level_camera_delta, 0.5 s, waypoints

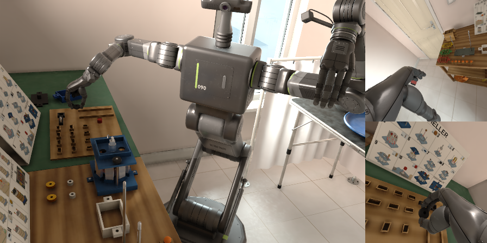R -400 700 1381, 0 100 0, -100 0 0, 21, tips 15 28 124, 24 64 125, 7 64 125, -10 43 56, -22 41 50. L 388 338 842, 0 100 0, 40 0 91, 96, tips 15 12 123, 21 -106 124, 4 -106 125, -13 -107 122, -28 -104 102. Base. Camera 816, 4 47 88, 100 -8 0

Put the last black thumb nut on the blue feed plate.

R616450335500474500485t501519494i498489497m499490496r500500500l501500500 L500500499500500500500 B500500500
